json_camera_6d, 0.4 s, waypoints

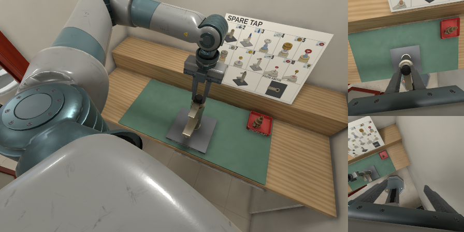R 417 -111 5, 12 61 78, 54 62 -57, 128. L 99 -72 634, 0 56 83, 91 34 -23, 31. Base. Head 44 56. Camera 718, 0 -56 -83
{"right": {"position": [0.417, -0.111, 0.005], "rotation": [0.834, -0.491, 0.251, 0.537, 0.621, -0.571], "gripper": 0.128}, "left": {"position": [0.099, -0.072, 0.634], "rotation": [0.415, -0.753, 0.511, 0.910, 0.343, -0.234], "gripper": 0.031}, "base": [0.000, 0.000, 0.000], "head": [0.771, 0.972]}

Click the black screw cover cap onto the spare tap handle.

{"right": {"position": [0.418, -0.113, 0.006], "rotation": [0.834, -0.491, 0.252, 0.537, 0.620, -0.572], "gripper": 0.128}, "left": {"position": [0.100, -0.075, 0.632], "rotation": [0.415, -0.753, 0.511, 0.910, 0.342, -0.235], "gripper": 0.023}, "base": [0.000, 0.000, 0.000], "head": [0.769, 0.971]}
